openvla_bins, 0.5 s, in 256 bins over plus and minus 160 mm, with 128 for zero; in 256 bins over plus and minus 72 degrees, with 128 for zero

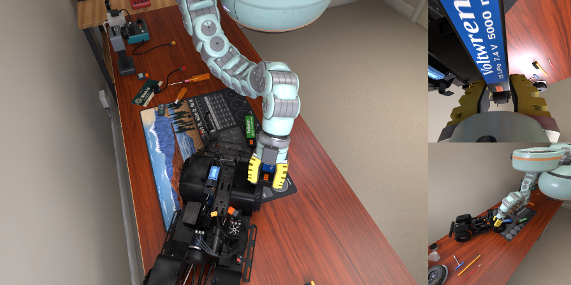R 124 89 707, -10 90 42, 95 22 -23, 31. Camera 792, -6 -61 -79

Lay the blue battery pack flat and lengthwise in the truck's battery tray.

77 139 121 134 125 120 14
